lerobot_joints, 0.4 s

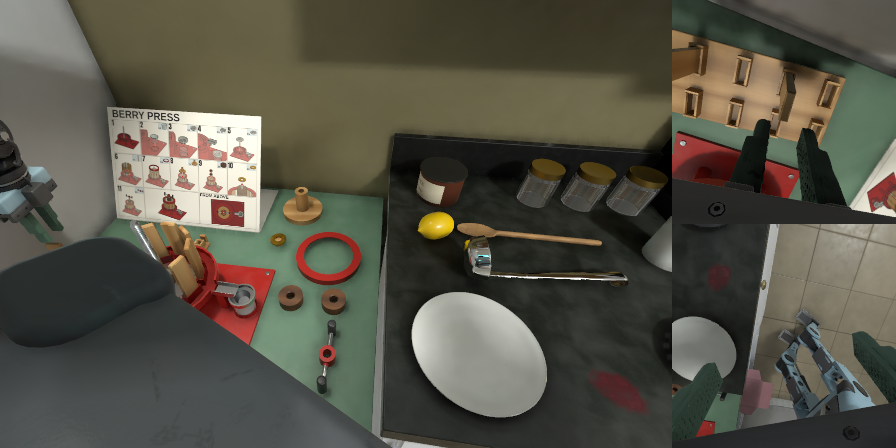R joints 130 57 -75 114 -60 115 -74, 349 -276 1261, 0 0 -100, -64 -76 -1, 110. L joints 43 106 -66 67 -61 64 -99, 197 791 958, -2 1 -100, 84 54 -1, 24. Torso joints 487. Base. Head 33 43. Camera 123 45 1415, 61 40 -68, 54 -84 0
{"right_j1.pos": 130.1, "right_j2.pos": 56.6, "right_j3.pos": -75.3, "right_j4.pos": 113.9, "right_j5.pos": -60.5, "right_j6.pos": 115.1, "right_j7.pos": -73.9, "right_grip.pos": 100, "left_j1.pos": 43.0, "left_j2.pos": 105.8, "left_j3.pos": -66.4, "left_j4.pos": 67.3, "left_j5.pos": -61.0, "left_j6.pos": 63.6, "left_j7.pos": -99.3, "left_grip.pos": 22, "t1.pos": 486.6, "forward.pos": 0.0, "left.pos": 0.0, "turn_left.pos": 0.0, "pan.pos": 32.9, "tilt.pos": 43.1}

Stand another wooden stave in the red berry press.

{"right_j1.pos": 130.1, "right_j2.pos": 56.6, "right_j3.pos": -75.4, "right_j4.pos": 113.9, "right_j5.pos": -60.5, "right_j6.pos": 115.1, "right_j7.pos": -73.9, "right_grip.pos": 100, "left_j1.pos": 43.5, "left_j2.pos": 104.1, "left_j3.pos": -68.1, "left_j4.pos": 63.2, "left_j5.pos": -59.6, "left_j6.pos": 63.6, "left_j7.pos": -105.1, "left_grip.pos": 22, "t1.pos": 486.6, "forward.pos": 0.0, "left.pos": 0.0, "turn_left.pos": 0.0, "pan.pos": 32.9, "tilt.pos": 43.1}
